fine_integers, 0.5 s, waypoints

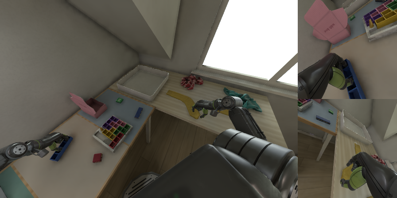R 282 -522 866, 0 -1 -100, 99 12 0, 29, tips 14 16 124, 15 77 125, 7 43 74, -10 40 66, -22 39 60. L 537 312 789, -1 1 -100, -81 59 1, 19, tips 15 -24 124, 15 -71 125, 7 -44 69, -10 -40 61, -21 -40 55. Base. Camera 92 -39 1423, 61 -34 -72, -48 -88 0
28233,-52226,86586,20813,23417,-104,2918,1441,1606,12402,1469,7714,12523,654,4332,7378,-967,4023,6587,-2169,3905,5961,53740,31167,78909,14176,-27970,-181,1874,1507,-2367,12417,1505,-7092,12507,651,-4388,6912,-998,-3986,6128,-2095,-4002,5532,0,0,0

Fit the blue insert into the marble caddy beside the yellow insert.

28208,-52250,86584,20813,23418,-96,2948,1443,1583,12402,1472,7670,12523,655,4334,7388,-967,4023,6595,-2149,3909,5933,52727,27249,83201,17062,-26328,-206,427,1617,-3467,12192,1623,-6084,12314,652,-4390,6473,-996,-4027,5800,-2138,-4094,5189,-14,-8,-1
